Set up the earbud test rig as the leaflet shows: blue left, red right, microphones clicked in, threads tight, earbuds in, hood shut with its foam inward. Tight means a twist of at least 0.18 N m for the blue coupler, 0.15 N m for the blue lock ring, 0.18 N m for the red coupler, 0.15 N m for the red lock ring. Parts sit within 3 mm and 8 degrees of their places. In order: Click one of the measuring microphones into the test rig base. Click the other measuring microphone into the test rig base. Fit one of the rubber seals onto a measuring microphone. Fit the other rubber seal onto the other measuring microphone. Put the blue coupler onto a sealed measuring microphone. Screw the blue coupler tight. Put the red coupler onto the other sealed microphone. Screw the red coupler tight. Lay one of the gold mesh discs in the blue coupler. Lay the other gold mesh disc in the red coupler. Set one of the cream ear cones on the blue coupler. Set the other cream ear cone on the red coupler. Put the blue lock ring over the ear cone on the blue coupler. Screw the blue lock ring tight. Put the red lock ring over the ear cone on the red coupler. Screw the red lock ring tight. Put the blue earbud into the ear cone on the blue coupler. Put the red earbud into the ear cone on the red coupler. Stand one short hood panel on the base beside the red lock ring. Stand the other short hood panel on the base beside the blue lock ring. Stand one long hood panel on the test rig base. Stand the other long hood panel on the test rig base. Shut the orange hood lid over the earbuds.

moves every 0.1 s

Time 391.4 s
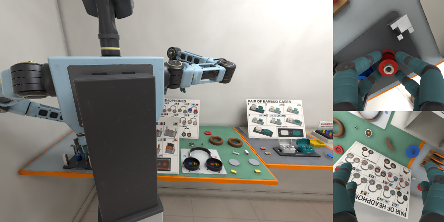C520 R511551482500600500407500463112t519434631i519566631m481566631r481434631e569517437 L387634432505600500586495449021t518519631i519481631m481481631r481519631e335539390

L500500499497428500500
L500500499497428500500e501509492
L500500499497428500500
L500499499496427500500
L500499499496427500500
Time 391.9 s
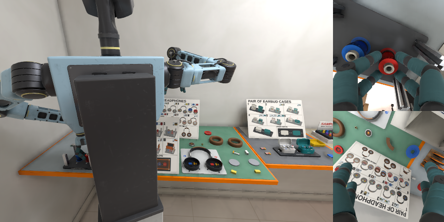C520 R511551482500600500407500463112t519434631i519566631m481566631r481434631e569517437 L387634432506600500590495543020t518518631i519481631m481481631r481518631e335543385

L499500501496427501500t500501501
L500501500496428501500
L500500499496428501500e502509494
L500499498497428500500
L499500500497427500500
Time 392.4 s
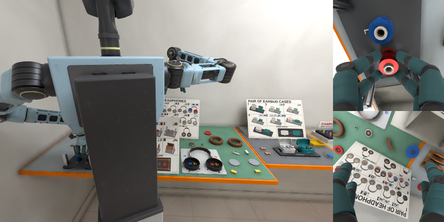C520 R511551482500600500407500463112t519434631i519566631m481566631r481434631e569517437 L387634432505600500514499599021t518519631i519481631m481481631r481518631e336547382

L500500500496428500500
L500500499496428500500
L500500499496428500500e503508494
L500500498496428501500
L500500499496428501500
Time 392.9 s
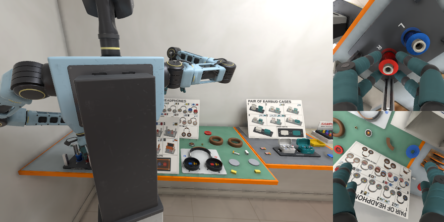C520 R511551482500600500407500463112t519434631i519566631m481566631r481434631e569517437 L387634432505600500425504566021t518519631i519481631m481481631r481518631e337550379

L500500499496428500500
L500500499496427500500
L500500499497427500500e504509493
L500500499497439500500
L500500499498461500500
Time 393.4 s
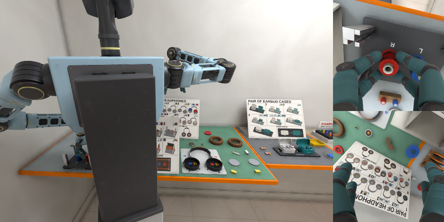C520 R511551482500600500407500463112t519434631i519566631m481566631r481434631e569517437 L387634432505600500402505479021t518519631i519482631m481481631r481518631e338554376

L500500499499481500500
hold
hold
hold
Lt500494500i500506500m500505500r500495500
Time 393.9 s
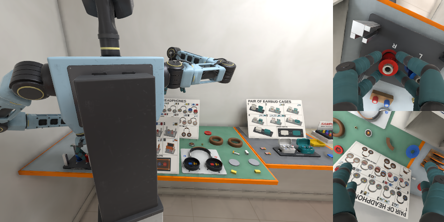C520 R510551482500600500407500463112t519434631i519566631m481566631r481434631e569517437 L386634432505600500405505469021t518519631i519482631m481482631r481518631e338555376

L500500500500501500500
Lt500494500i500506500m500505500
L500500499500506500500t500498499i500504499m500505500r500495500
L500499499501524500500t500496498i500506497m500504498r500496498
L500499499503544500500t500491496i500513494m500511495r500489495
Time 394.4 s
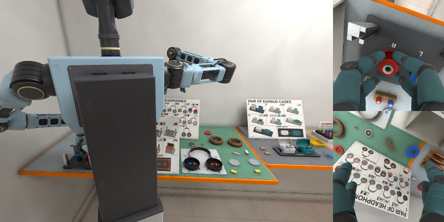C520 R511551482500600500407500463112t519434631i519566631m481566631r481434631e569517437 L387634432505600500402505481009t518513631i519488631m481488631r481513631e338554376

L500499499504561500500t500490496i500514494m500512494r500488494
L500499499504568500500t500490496i500515493m500512494r500487494
L500499499504571500500t500491496i500515493m500512494r500488494e496489510
L500498499504572500500t499490496i500517492m500514494r500486494
L500498499504573500500t499491496
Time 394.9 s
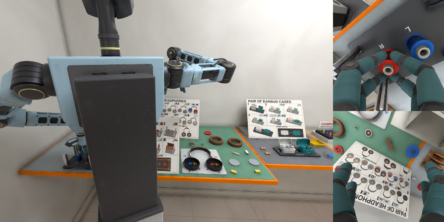C520 R511551482500600500407500463112t519434631i519566631m481566631r481434631e569517437 L387634432505600500426504567003t519509629i519490630m481491629r481509629e337551379

L500498499504573500500m500513494
L500498500504572500500
L500498500504572500500
L500498500504572500500e497489510
L500498500504572500500
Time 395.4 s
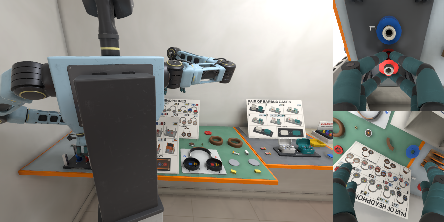C520 R510551482500600500407500463112t519434631i519566631m481566631r481434631e569517437 L387634432505600500515500599002t519509629i519491630m481491630r481509629e336548382

L500498500504572499500
L500498500504573499500
L500498500504573499500
L500498500504573500500e498488510
L500498500504572500500
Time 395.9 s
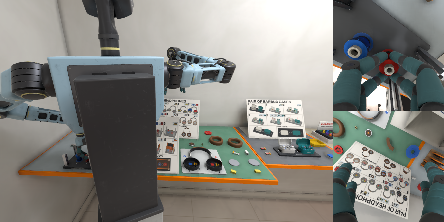C520 R510551482500600500407500463112t519434631i519566631m481566631r481434631e569517437 L386634432505600500591496542002t519509629i519491630m481492629r481509629e335544385

L501498500504572499500
L501498500504572499500
L501498500504572499500
L501498500504572500500
L501498500504573500500e500487512
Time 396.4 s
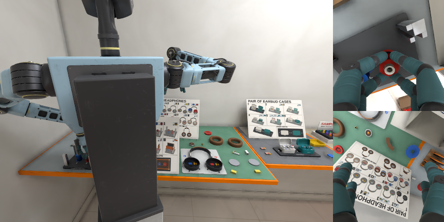C520 R510551482500600500407500463112t519434631i519566631m481566631r481434631e569517437 L386634432505600500585496448002t519510630i519491630m481492629r481509629e335540389

L501498499504573500500
L501498499504573499500
L501498499503572499500i501515492m501512494r501487493
L501498499503572499500
L501498499503572499500
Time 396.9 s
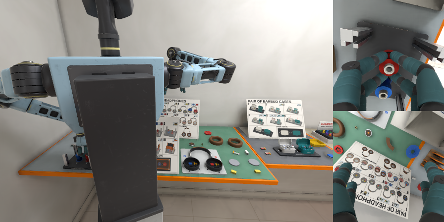C520 R510551482500600500407500463112t519434631i519566631m481566631r481434631e569517437 L386634432505600500503499400002t519510630i519491630m481492629r481509629e335535393

L501498499504569499500i501515492m501512494r501487494e503486513
L501498499503551500500i501515492m501512494r501487494
Li501515492m501511494r501487494
Li501515492m501511494r501487494
Lt498493498i501513494m501509496r501490496
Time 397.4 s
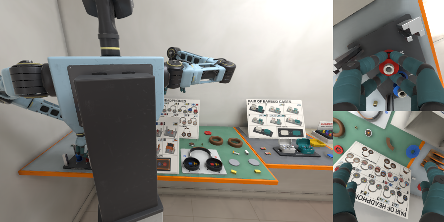C520 R510551482500600500407500463112t519434631i519566631m481566631r481434631e569517437 L386634432504600500451502413002t519510630i519491630m481492629r481509629e336532397

Lt498495498i502510495m502506497r502493497
Li502510495m502506497r502493497
Li502510495m502506497r502492496
Lt500497499i501505498m501504499r501496499
Lt500499500i500501500m500501500r500499500
L500498499500499499500t500502500i500498500m500498500r500502500
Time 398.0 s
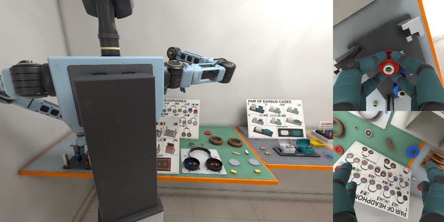C520 R510551482500600500407500463112t519434631i519566631m481566631r481434631e569517437 L386634432505600500451502413005t519511631i519490630m481491629r481510630e336532397

Lt500504500i500496500m500496500r500504500
L500499499499486499500t499506499i500494499m500493500r500506500
L500499498498466500500t499507500i500493500m500492501r500508501
L500499498497446500500i500493500m500493501r500509501
L500500499496434501500t500502501i500493501m500497501r500506501
